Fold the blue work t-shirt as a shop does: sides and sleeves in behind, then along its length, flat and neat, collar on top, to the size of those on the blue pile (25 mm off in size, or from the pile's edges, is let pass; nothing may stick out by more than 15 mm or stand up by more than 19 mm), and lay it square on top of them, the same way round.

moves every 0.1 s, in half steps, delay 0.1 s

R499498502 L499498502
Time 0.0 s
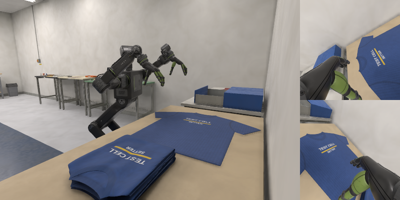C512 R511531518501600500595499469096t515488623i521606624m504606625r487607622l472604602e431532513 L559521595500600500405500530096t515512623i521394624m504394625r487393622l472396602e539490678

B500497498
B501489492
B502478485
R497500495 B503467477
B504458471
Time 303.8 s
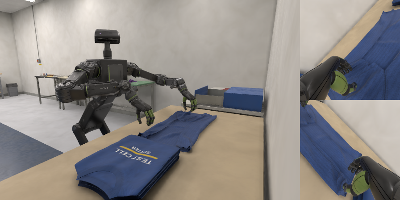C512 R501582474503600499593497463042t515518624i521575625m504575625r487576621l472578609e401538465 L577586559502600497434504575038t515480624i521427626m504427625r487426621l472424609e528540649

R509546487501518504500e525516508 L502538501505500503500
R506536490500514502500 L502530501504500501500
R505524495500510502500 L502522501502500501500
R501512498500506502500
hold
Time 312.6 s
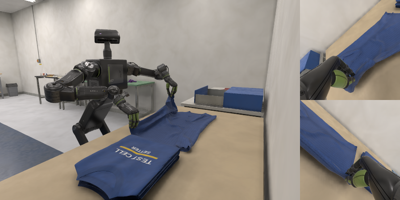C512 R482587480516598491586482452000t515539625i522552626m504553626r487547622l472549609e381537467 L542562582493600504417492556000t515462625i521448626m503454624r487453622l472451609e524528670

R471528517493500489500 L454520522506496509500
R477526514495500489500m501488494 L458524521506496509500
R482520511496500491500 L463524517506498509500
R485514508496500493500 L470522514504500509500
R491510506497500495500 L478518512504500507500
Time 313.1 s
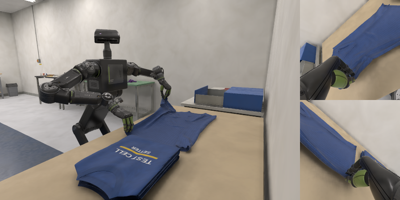C512 R476594484525596486584472454000t515540625i522552626m505553626r487547622l472549609e374538469 L531568587485598510417482552000t515462625i521448626m503454624r487453622l472451609e523530672

R495506503e500498500 L485512508503500505500
L491506504
hold
hold
R499498502
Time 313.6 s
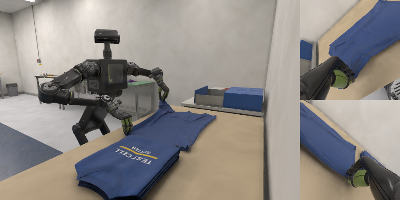C512 R475595484526595485583470454000t515540625i523552626m505553626r487547622l472549609e374538469 L528571589482598511417479552000t515462625i521448626m503454624r487453622l472451609e522530672

hold
hold
R498498500500500498500
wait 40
Rt503531485i497483492m499491495r500502500l500502500
Rt501512494i498498498m499503498r500507500l498510501
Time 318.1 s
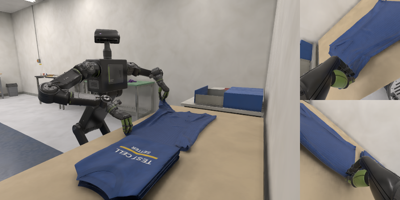C512 R475595484527595485583469454000t515540625i522552626m505553626r487547622l472549609e374538469 L528571589482598511417479552000t515462625i521448626m503454624r487453622l472451609e522530672

Rt500488499i499514500m499518500r498526502l499522501
Rt501478500i500520499m501520499r499528502l500522500
Rt501475501i500521499m500517500r501518500
Rt500487500i500511499m500507499r502506498l501508499
Rm500502500l501504499
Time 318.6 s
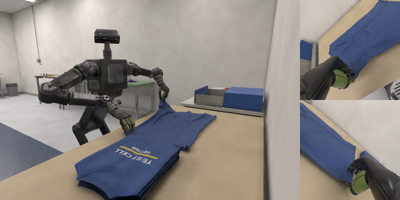C512 R475595484527595485583469454041t515519624i521575625m504575625r487575622l472574609e374538469 L528571589482598511417479552000t515462625i521448626m503454624r487453622l472451609e522530672

Rr500500499
Rt500501500
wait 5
R497492503
R491484506500500502500
R495468503501500504500
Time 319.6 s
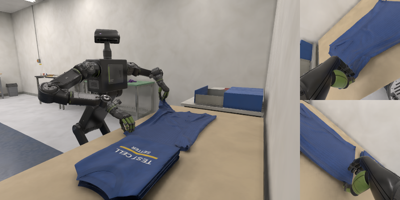C512 R475594484527595485583469454040t515519624i521575625m504575625r487575622l472577609e374538469 L528571589482598511417479552000t515462625i521448626m503454624r487453622l472451609e522530672

R506448499504500507500
R517438494507500511500
R528442489507500513500
R541452484505500513500
R549464475504500509500
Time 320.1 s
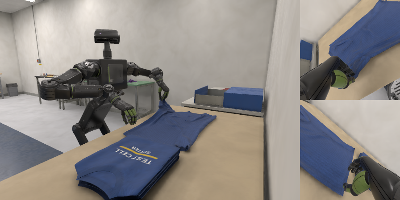C512 R479581483518598490585479452040t515519624i521575625m504575625r487575622l472577609e377534467 L528571589482598511417479552000t515462625i521448626m503454624r487453622l472451609e522530672

R560474469504500507500
R569478462504500507500
R574480459503500505500e571502495
R580484455503500505500
R580488455501500506500
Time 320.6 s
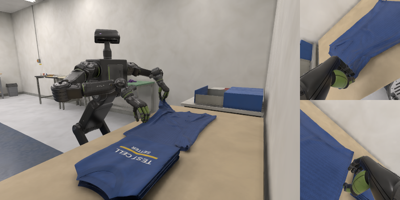C512 R497575473511599494587488452040t515519624i521575625m504575625r487575622l472577609e394536465 L528571589482598511417479552000t515462625i521448626m503454624r487453622l472451609e522530672

R579490453501500506500
R575494454503500505500
R572498457503500503500
R568504460500500502500
R566512461499498502500
